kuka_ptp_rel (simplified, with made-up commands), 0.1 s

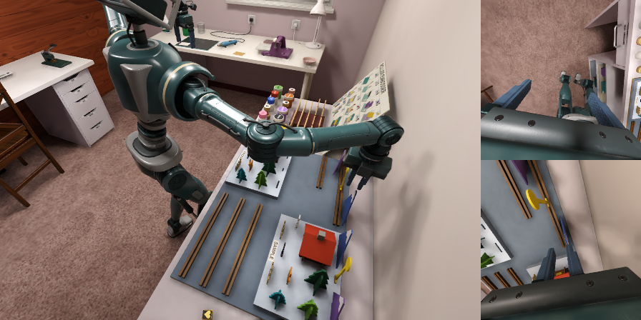R joints 80 94 -78 60 -90 92 -52, 283 -723 1033, 0 1 -100, 30 -95 -1, 21. L joints -18 129 42 119 131 -86 49, 338 243 1201, 0 0 -100, 0 -100 0, 110. Torso joints 450. Base. Camera -296 -812 1601, 49 51 -71, 73 -69 0

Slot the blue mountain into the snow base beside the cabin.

R: PTP_REL {A1 -0.18, A2 -0.55, A3 -0.05, A4 -1.39, A5 0.02, A6 -0.26, A7 -1.62}
